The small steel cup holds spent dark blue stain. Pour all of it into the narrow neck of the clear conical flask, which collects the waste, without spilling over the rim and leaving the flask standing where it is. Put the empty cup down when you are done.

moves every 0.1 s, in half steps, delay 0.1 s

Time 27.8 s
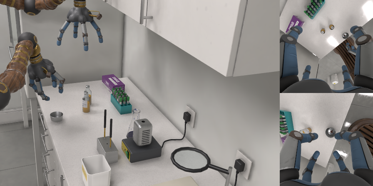C526 R403686622526594520404523518082t500449679i551500679m500551679r448500679e382636505 L433634668500600500539500408195t500610679i610500679m500390679r390500679e355604726

done
